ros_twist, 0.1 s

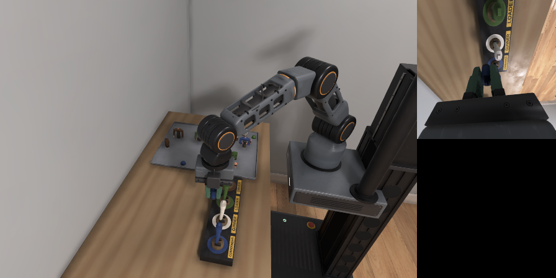R 433 402 164, 0 0 -100, -99 -11 0, 17. Base. Camera 361 884 683, 15 -80 -58, -98 -21 3

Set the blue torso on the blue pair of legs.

twist: {linear: {x: -0.073, y: 0.176, z: -0.008}, angular: {x: 0.03, y: 0.00, z: -0.24}}
gripper: {position: 0.000}
cmd_vel: {linear: {x: 0.000, y: 0.000}, angular: {z: 0.00}}
